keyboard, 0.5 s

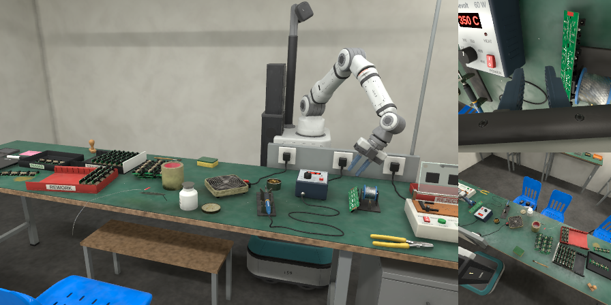R 491 446 1203, -49 87 10, 83 50 -24, 24. Base. Camera 569, 0 30 95, 100 0 0

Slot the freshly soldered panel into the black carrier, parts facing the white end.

> d47 f58 w6 i5 e2 j13
